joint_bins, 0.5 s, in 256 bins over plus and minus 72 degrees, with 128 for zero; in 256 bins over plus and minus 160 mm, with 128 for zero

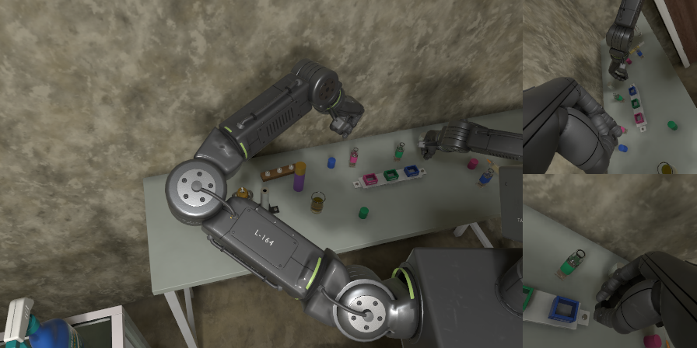R joints 88 28 -107 82 53 -58 78, 640 -121 988, 0 0 -100, 99 -12 0, 6, tips 13 30 104, 20 48 105, 5 49 106, -9 35 47, -18 35 42. L joints 133 62 -111 112 120 -62 -10, 459 186 1255, 0 0 -100, -54 84 0, 0, tips 17 -37 67, 14 -40 105, 5 -37 63, -8 -34 56, -18 -33 50. Torso joints 811. Base. Camera -181 362 1902, 63 1 -78, 1 -100 0

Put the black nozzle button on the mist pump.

133 108 135 119 136 118 124 0 128 128 128 128 128 128 128 128 128 128 128 128 128 128 128 128 128 128 128 128 128 128 0 128 128 128 128 128 128 128 128 128 128 128 128 128 128 128 128 128 128 128
